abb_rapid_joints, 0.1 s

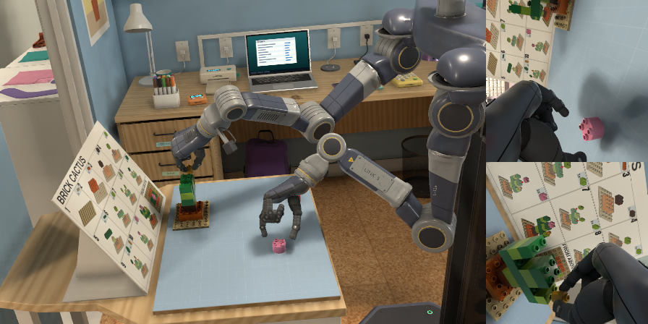R joints -17 62 -19 53 -15 -82 4, 681 -39 975, 11 -46 -88, 97 26 -1, 5, tips 15 30 124, 16 55 126, 6 45 63, -10 43 56, -22 42 51. L joints -27 8 1 114 -37 -84 -11, 462 172 890, 16 59 -79, -96 27 0, 35, tips 15 -12 125, 15 -80 125, 6 -44 74, -10 -40 66, -21 -39 59. Torso joints 570. Base. Camera 518 1197 1606, 1 -89 -45, -100 3 -8
T_ROB_R: MoveAbsJ [-17.1,62.2,-19.0,53.0,-15.3,-82.2,4.2], vmax, fine, tool0;
T_ROB_R: g_MoveTo 5.1;
T_ROB_R: Set_thumb [15.2,30.2,124.3];
T_ROB_R: Set_index [16.1,55.5,125.5];
T_ROB_R: Set_middle [6.3,45.1,62.8];
T_ROB_R: Set_ring [-10.0,43.2,55.6];
T_ROB_R: Set_little [-21.9,42.0,51.0];
T_ROB_L: MoveAbsJ [-27.1,7.9,0.7,113.5,-36.8,-84.4,-11.2], vmax, fine, tool0;
T_ROB_L: g_MoveTo 34.5;
T_ROB_L: Set_thumb [15.0,-12.4,124.7];
T_ROB_L: Set_index [14.9,-80.2,125.4];
T_ROB_L: Set_middle [6.3,-43.7,74.0];
T_ROB_L: Set_ring [-9.8,-40.5,66.1];
T_ROB_L: Set_little [-21.4,-38.9,59.3];
Set_torso [569.9];
Set_base [0.0,0.0,0.0];

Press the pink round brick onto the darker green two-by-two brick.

T_ROB_R: MoveAbsJ [-17.0,61.8,-19.2,52.6,-15.5,-82.0,4.2], vmax, fine, tool0;
T_ROB_R: g_MoveTo 0.0;
T_ROB_R: Set_thumb [16.0,42.3,121.2];
T_ROB_R: Set_index [17.5,44.1,121.3];
T_ROB_R: Set_middle [6.3,45.0,62.6];
T_ROB_R: Set_ring [-10.2,43.4,55.3];
T_ROB_R: Set_little [-21.3,41.4,51.0];
T_ROB_L: MoveAbsJ [-27.2,5.7,0.5,112.4,-37.3,-81.1,-9.1], vmax, fine, tool0;
T_ROB_L: g_MoveTo 28.9;
T_ROB_L: Set_thumb [15.0,-16.4,124.7];
T_ROB_L: Set_index [14.9,-75.1,125.4];
T_ROB_L: Set_middle [6.3,-43.7,73.2];
T_ROB_L: Set_ring [-9.8,-40.6,66.2];
T_ROB_L: Set_little [-21.2,-39.1,59.0];
Set_base [0.1,0.0,0.0];
